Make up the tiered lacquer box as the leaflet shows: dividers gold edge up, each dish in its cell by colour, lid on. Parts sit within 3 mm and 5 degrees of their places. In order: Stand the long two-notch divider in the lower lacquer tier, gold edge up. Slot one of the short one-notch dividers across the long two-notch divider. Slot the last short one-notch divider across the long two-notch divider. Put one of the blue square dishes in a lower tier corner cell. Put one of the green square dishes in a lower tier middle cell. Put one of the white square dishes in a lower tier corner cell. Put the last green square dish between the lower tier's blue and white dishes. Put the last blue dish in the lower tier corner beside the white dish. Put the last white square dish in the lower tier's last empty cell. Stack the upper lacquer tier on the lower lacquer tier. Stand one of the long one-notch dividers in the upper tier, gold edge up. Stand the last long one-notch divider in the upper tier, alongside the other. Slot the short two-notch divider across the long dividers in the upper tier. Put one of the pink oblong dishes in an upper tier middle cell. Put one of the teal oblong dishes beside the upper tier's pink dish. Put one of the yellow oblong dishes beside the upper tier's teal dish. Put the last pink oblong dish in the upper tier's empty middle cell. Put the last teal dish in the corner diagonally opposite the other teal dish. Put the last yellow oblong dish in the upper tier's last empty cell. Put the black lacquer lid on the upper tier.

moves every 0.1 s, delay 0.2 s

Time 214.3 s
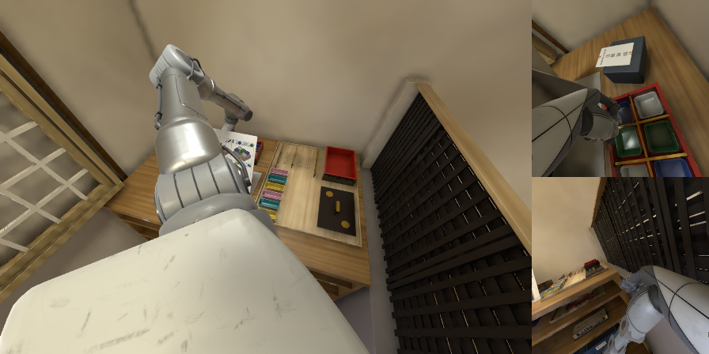C549 R536659200464552577586486550104t509490633i525612635m506613635r489613631e454607144 L458654444539592503592461506000t527416603i525384634m505463604r489457571e443544374 E564548

L496503500
L496498500
L498498499
L501499498
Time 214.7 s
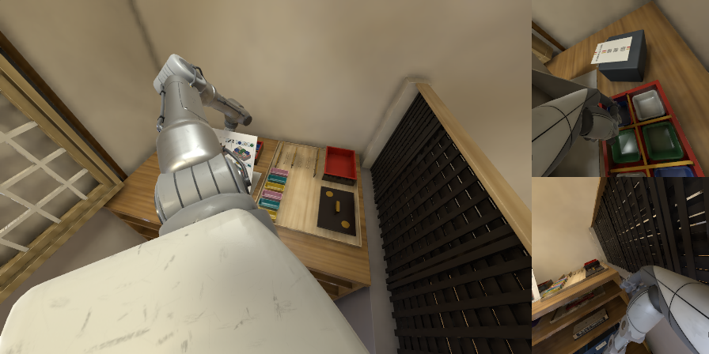C549 R536659200464552577586486550104t509490633i525612635m506613635r489613631e454607144 L457657444539592503592461506000t527416603i525384634m505463604r489457571e443547374 E564548

L502497498i500501501
L502489499i500500501
L501481499i500499500
L501476499i500499500
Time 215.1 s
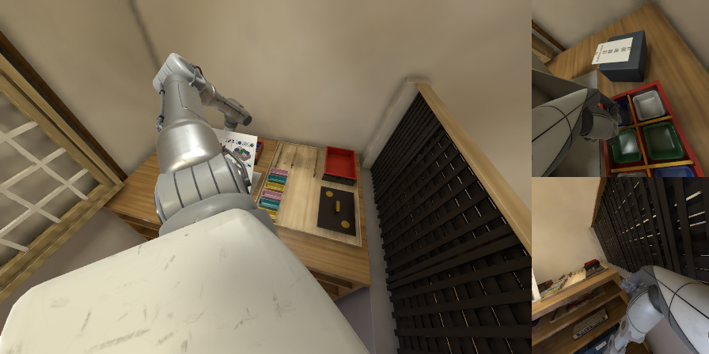C549 R536659200464552577586486550104t509490633i525612635m506613635r489613631e454607144 L457655444539592503592461506000t527416603i525385634m505463604r489457571e443545374 E564548

L500474498i500501501
L500475494i500501501
L501478489
L502482483i500499500
